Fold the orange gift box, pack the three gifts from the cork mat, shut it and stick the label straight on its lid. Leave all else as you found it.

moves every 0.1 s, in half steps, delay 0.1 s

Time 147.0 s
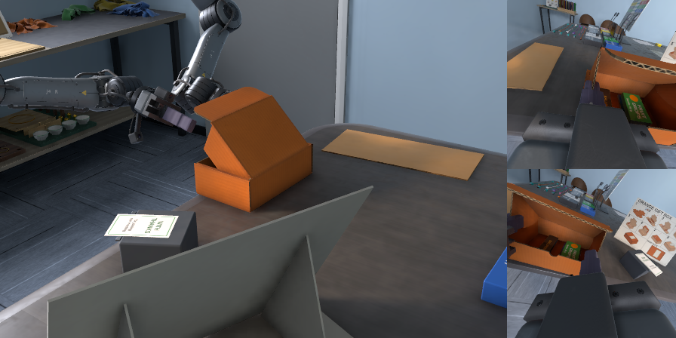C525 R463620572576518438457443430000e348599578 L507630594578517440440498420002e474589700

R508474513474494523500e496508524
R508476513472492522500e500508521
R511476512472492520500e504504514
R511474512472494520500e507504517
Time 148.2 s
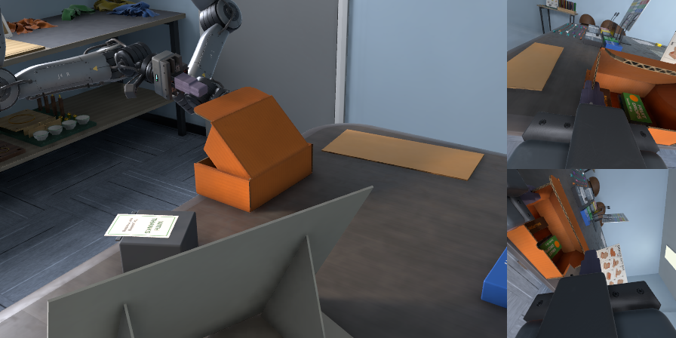C525 R470603580577518439506402479000e351602590 L507630594578517440440498420002e474589700

R532490498484496512500
R545498491
R542506486498500499500
R531516489499500497500
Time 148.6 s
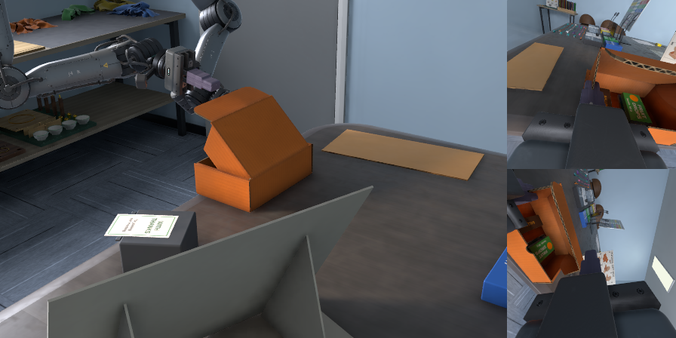C525 R478601579577517439513401489000e356603593 L507630594578517440440498420002e474589700

R516532495496500494500
R504546499491498489500
R500548500487500483500
R501544498487500483500 L500504500501500503522
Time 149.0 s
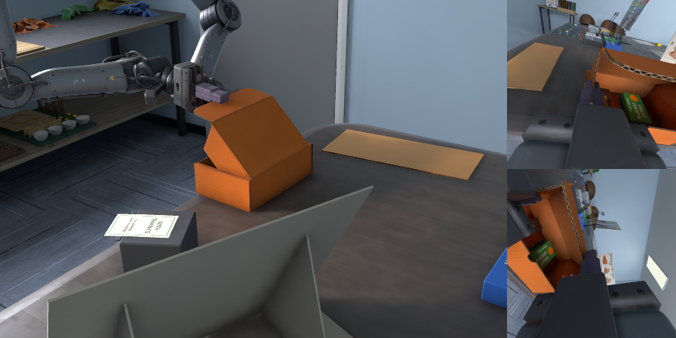C525 R481609578578509438507400495000e359602593 L507630594578517440440498420002e474589700

R508542494493500489500
R511538491497500497500 L495502503503502505500
R508522494 L476498515506510506500
L460494527510518509500
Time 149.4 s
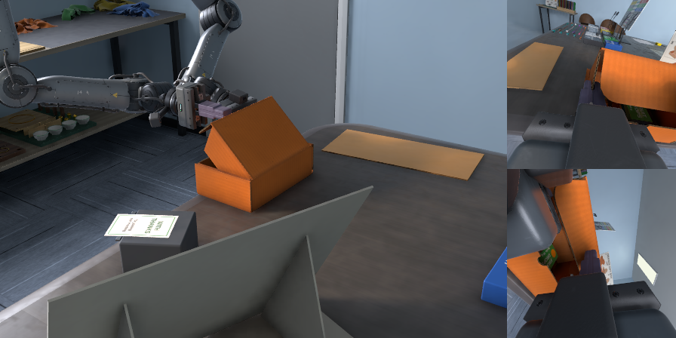C525 R483617577578499438499400501000e360602595 L506631595577519439439499421012e474589701

L467494531510520509500e536470556
R502502501 L489494528508520507500e542462553
L523494526508522507500e551446563
L546496527510522508500
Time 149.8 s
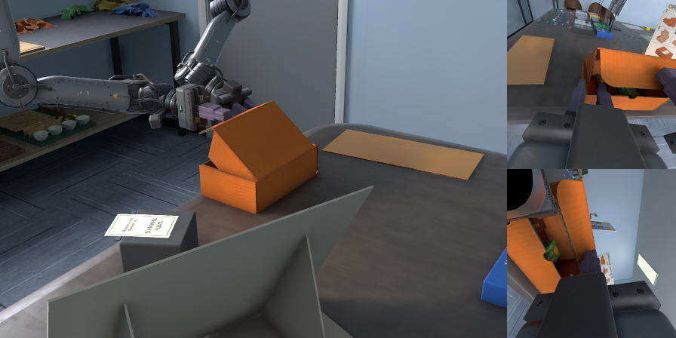C525 R483617577579499438499400500000e361602595 L501630601566528430427500431024e481583712

L550498514508518507500
L543500491504512506500
L541500465
L539504452
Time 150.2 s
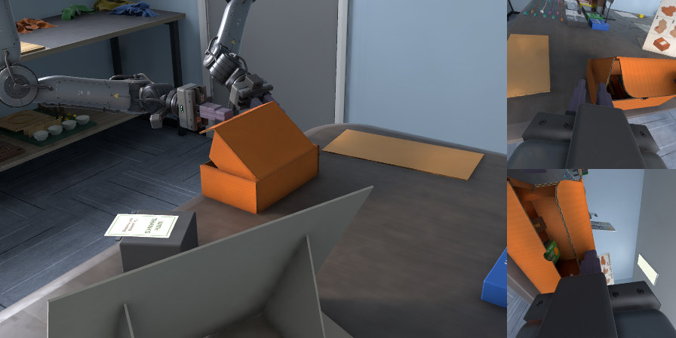C525 R483617577579500438499400500000e361602595 L511630603557534425420500440024e489573722

L528512461
L513520479e502504475
L505526491
L501528496
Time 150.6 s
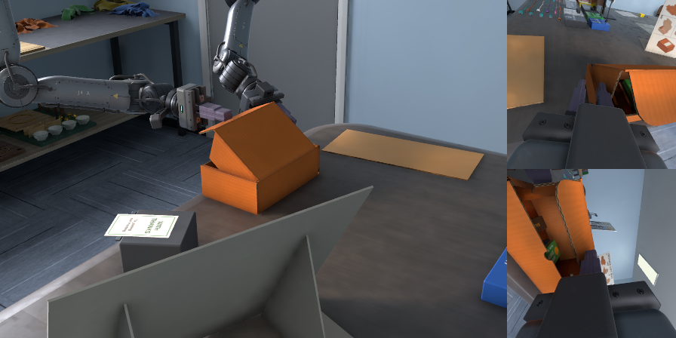C525 R483617577578500438500400500000e361602595 L517633595556534425420500440024e490574715

L499532497
L498536499
L495538503
hold
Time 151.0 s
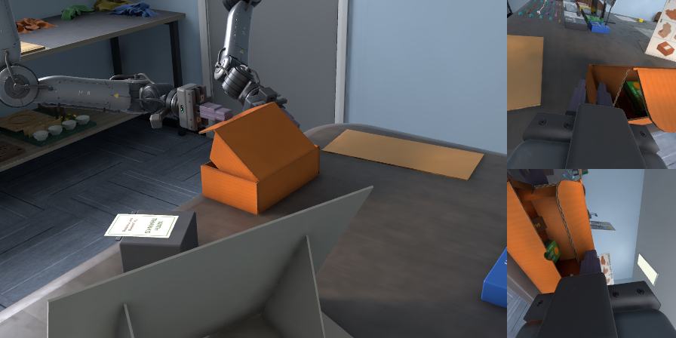C525 R483617577578500438500400500000e361602595 L519634593557530424420498440024e488576713

hold
R506518496
R514532488
R520536483
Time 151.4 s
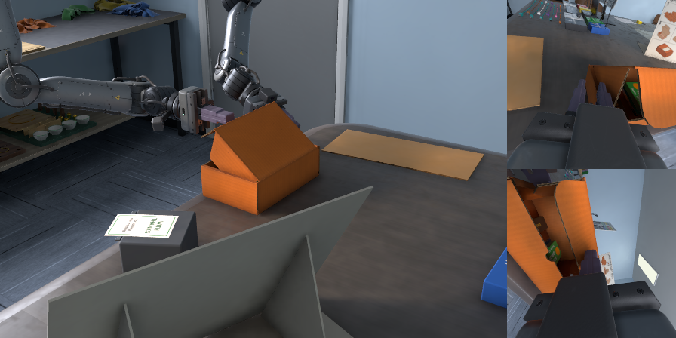C525 R484620576578499438500400500000e361602595 L519634594557529423420497439024e488576712

R521536482
R512538489
R501540498
R494544504
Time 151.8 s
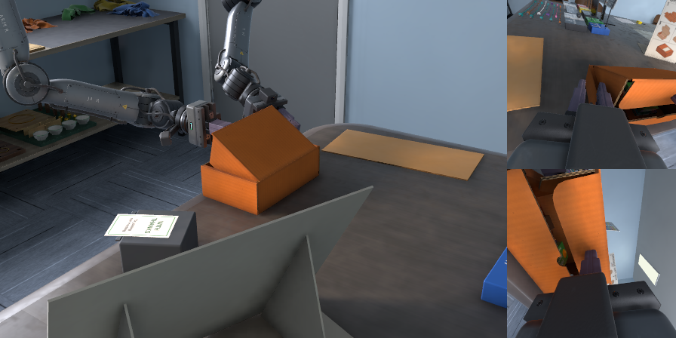C525 R488627573578499438499400500000e366602597 L519634594557529423420497439024e488576712

R489542507
R484524512
R481506515
R479500514
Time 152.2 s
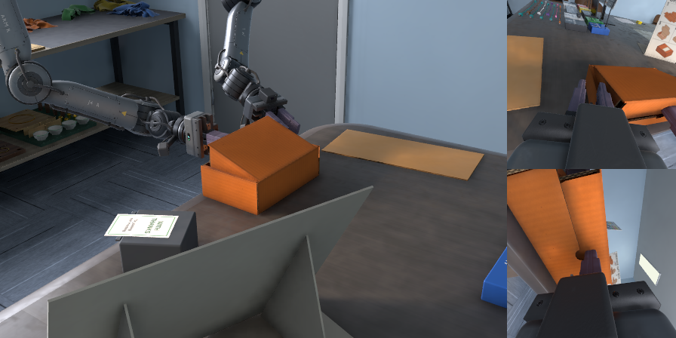C525 R485633575578499438499400500000e367602600 L519634594557529423420497440024e488576712

R481498513
R484500510
hold
hold
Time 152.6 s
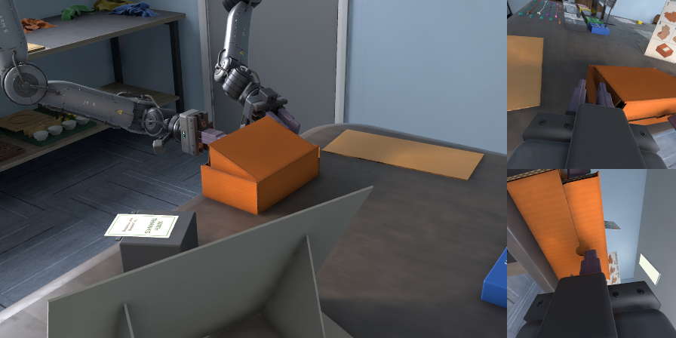C525 R483633577578500438500400500000e364603601 L519634594557529423420497440024e488576712

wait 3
R492502504
R491502503
hold
hold
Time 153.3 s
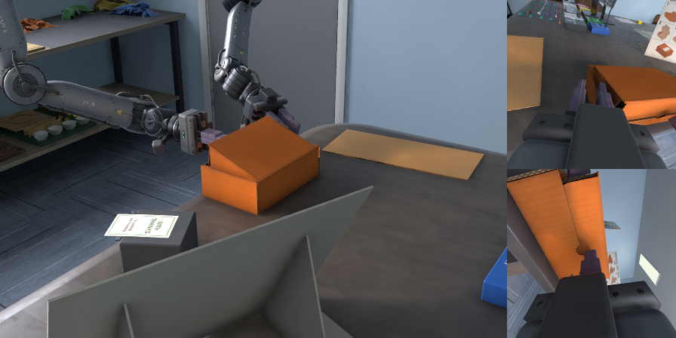C525 R482633577578500438500400500000e363603601 L519634594557529423420497440024e488576712

hold
R469492498501496503500 L494514506
R446484491501492503500e437500448 L503490503514502502476
R436484477499490502500e431494435 L508472496513504504500
R443482462500490500500 L511460491513506504500
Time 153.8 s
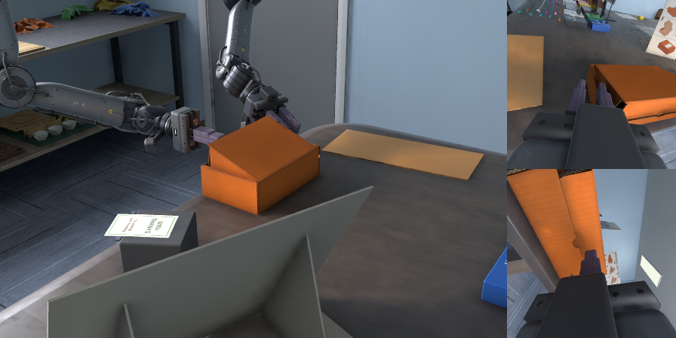C525 R476631576580501440501400499000e356603595 L519634594556533424420499440024e490575714

R446484445500488500500 L508466494518510508500
R438488432501486503500 L494476498525514512500
R432490425501486503500 L485482499529516516500e529452507
R434490424499486502500 L487482500527516515500e528454499
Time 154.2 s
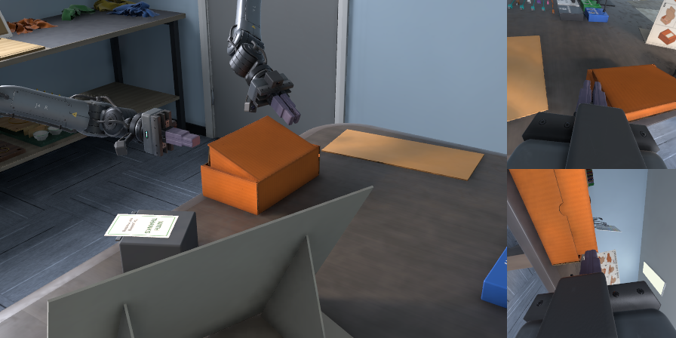C525 R463628565585503448502400499000e339598578 L520626593548547426416502446000e496566717

R438490425500484500500 L491480501527516515500
R438488425502484501500 L491480501529516516500
R434490424501486503500 L487480500529516516500
R434490426499486502500 L487482500529516516500
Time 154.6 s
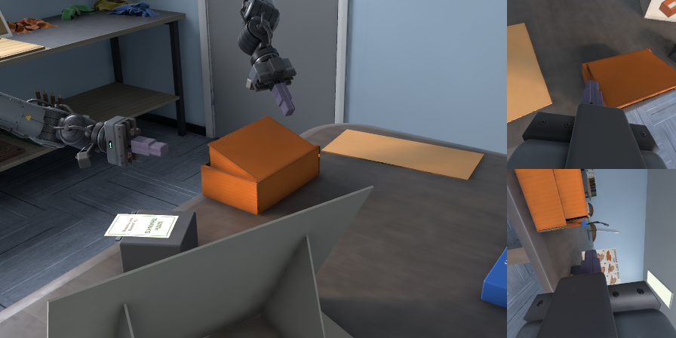C525 R448625548591504458504400499000e323585561 L517622593534567433410503457000e501557715

R436488426499486502500e457424446 L487486500530516516500
R438488425501486503524 L485488495529516514500
R442488418501484503500 L473490479518510510500
R449488416501484503500 L460494460509504505500
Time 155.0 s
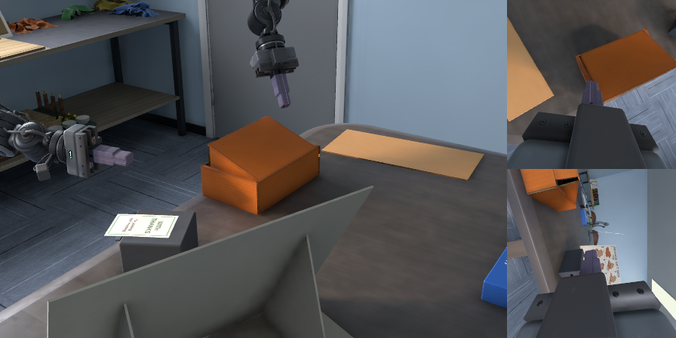C525 R434622531595506468506400499000e312568550 L514618593518582446405501469000e504551705

R461486412501486503500 L445504442
R475484408499486502500 L437510429e486510426
R486482407499486502500 L441512430
R493484412501488503500 L452512442
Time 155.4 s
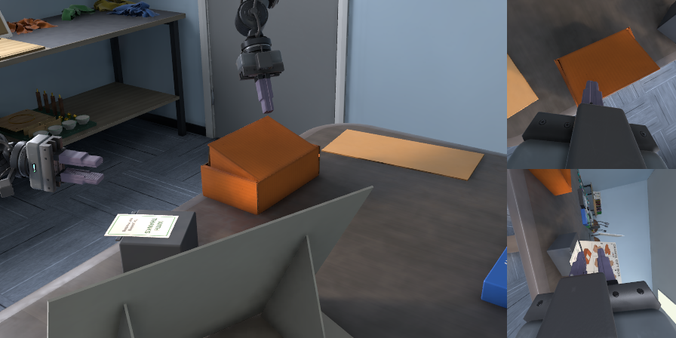C525 R425619511598507480507400499024e309557544 L503619581516585449404500471000e503552691

R497488432501490503500 L462522467
R498492455502492501500 L475532488
R498498480 L482544503
R499500496 L487552506
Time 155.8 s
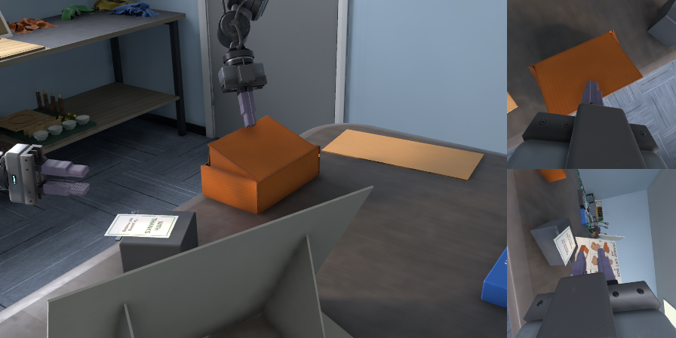C525 R424616496599509488509400498024e312556541 L494623573516585450404500471000e499556682

L491550508
L496540505
L497532503
L499522502
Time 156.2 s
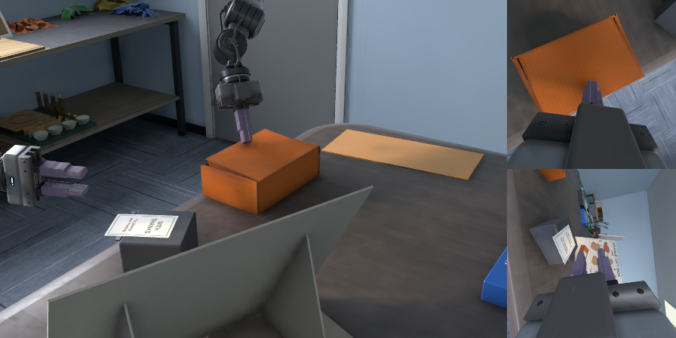C525 R424616495599509488508400498024e313556541 L492633574516585449404500471000e496560683

L499494502e504492499
L502468501e511480499
L514456496
L528460492
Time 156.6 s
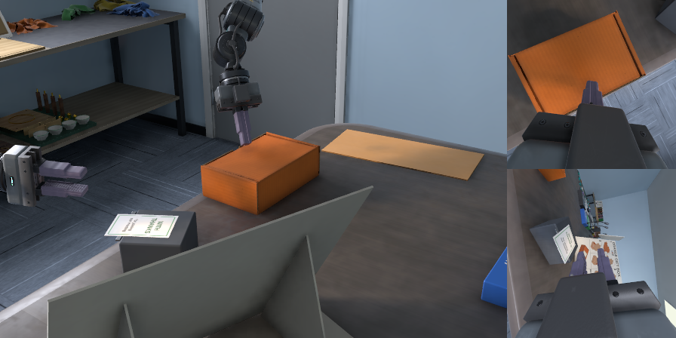C525 R424616495599509488509400498024e313556541 L492632574516585449404500471000e497559683

L547460486
L563458481
L568458480
L565462481
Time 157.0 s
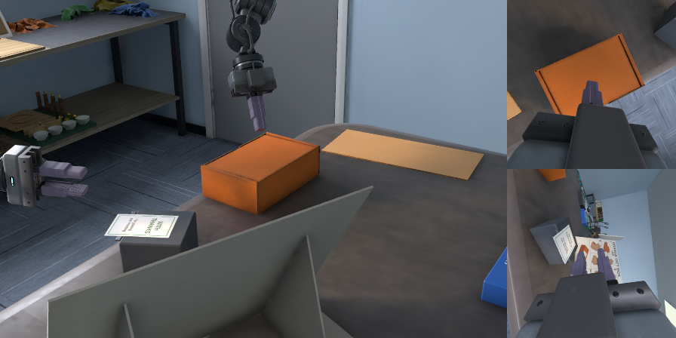C525 R424616495599509488509400498024e313556541 L504622571516585449404500471000e500553680

L551470487
L535480490
L516490495
hold
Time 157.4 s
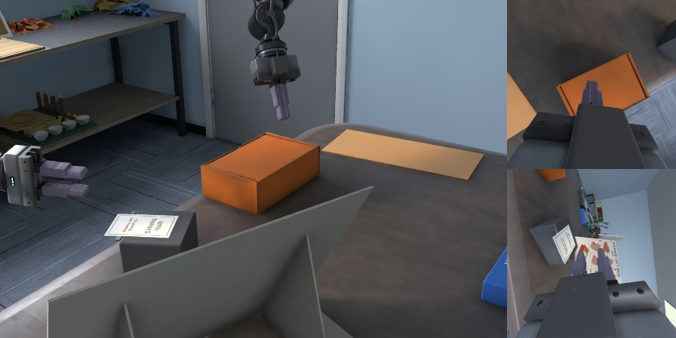C525 R424616495599509488508400498024e313556541 L514616568516585449404500471000e500549678

hold
L500500500
hold
R503500499
R505500497 L502502501
R504500499
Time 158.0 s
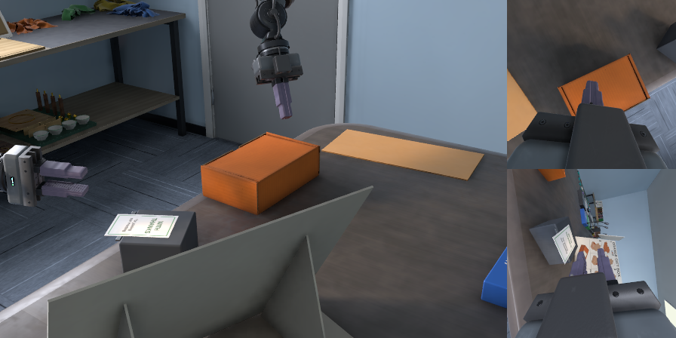C525 R424616495599509488509400498024e313556541 L514616568516585449404500471000e500549677

hold
hold
R500500500
R500502500
R503520499
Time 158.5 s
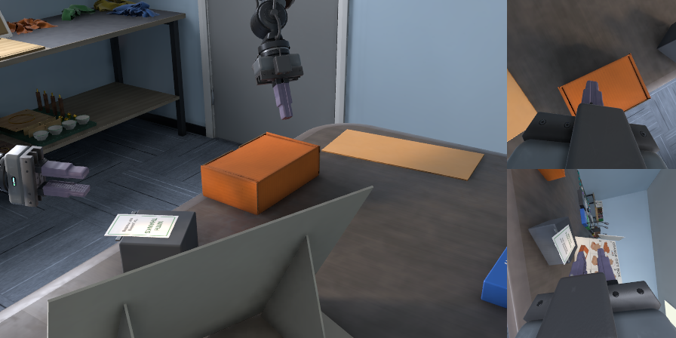C525 R424616495599509488509400498024e313556541 L514616568516585449404500471000e500549677

R505544497
R508566496
R508574494
R512564495
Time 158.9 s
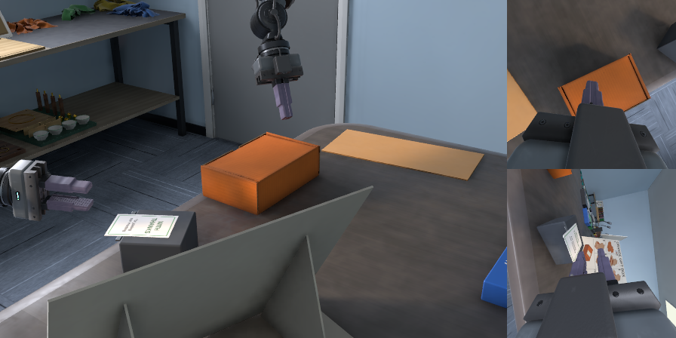C525 R425625494599509488509400498024e318563543 L514616568516585449404500471000e500549677

R514548496
R525528495
R533512494499500502476
R538506493
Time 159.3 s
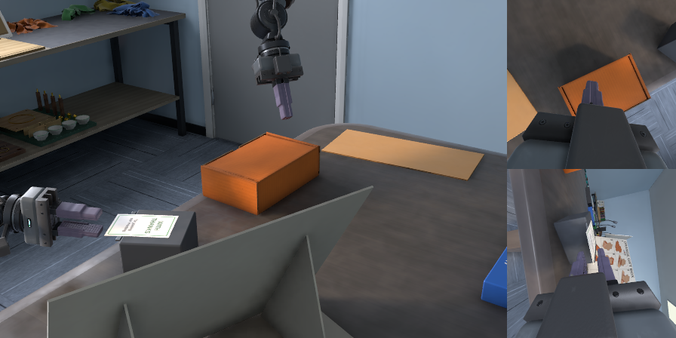C525 R429636493599508488508400498024e327572546 L514616568516585449404500471000e500549677

R533502494
R519502500
hold
R500506500
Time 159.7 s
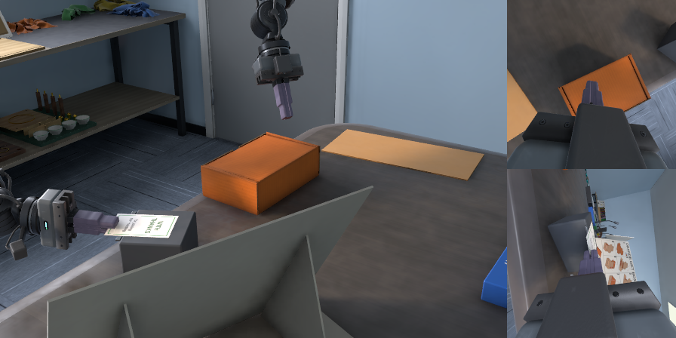C525 R436636492599508489508400499000e332574546 L515616568516585449404500471000e500549677

hold
hold
hold
R496494501
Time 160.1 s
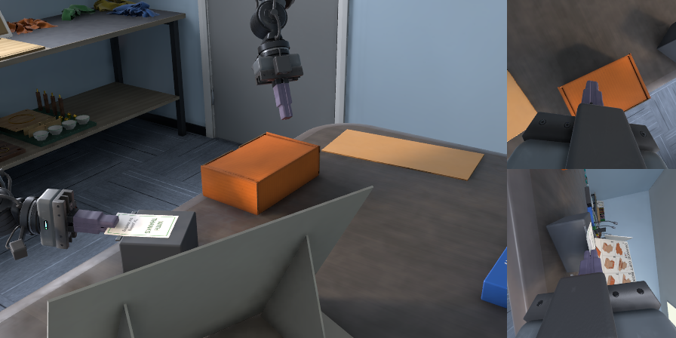C525 R436636492599508489508400499000e332574546 L514616568516585449404500471000e500549677

R491480501
R482468503
R474462502
R476456503
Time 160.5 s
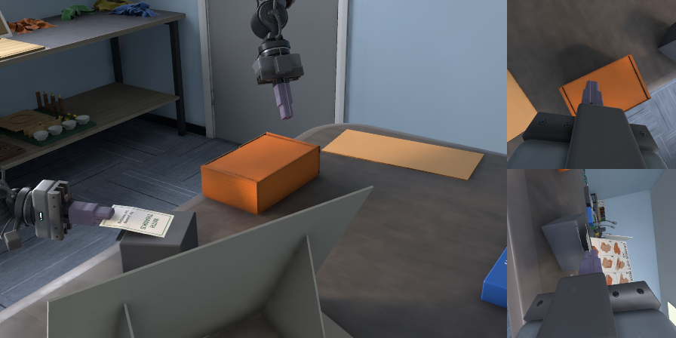C525 R433631493599509488509400499000e328571544 L515616568516585449404500471000e500549678

R480454504
R488460511500502500500
R501470521500504500500
R526486542500508500500
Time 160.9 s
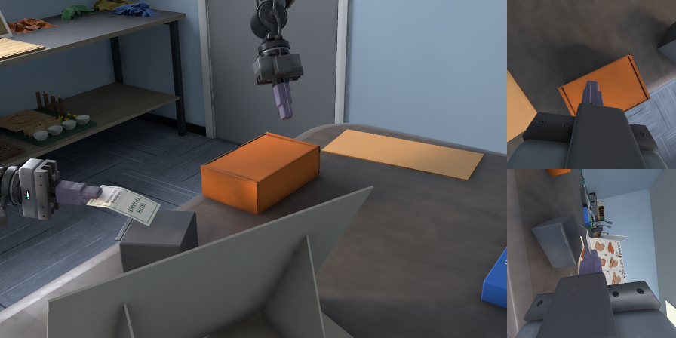C525 R430622495599510487510400499000e319562542 L514616568516585449404500471000e500549678

R547496562500514500500e501506503
R559502576500516500500
R563500577500518500500
R564502580501518503500
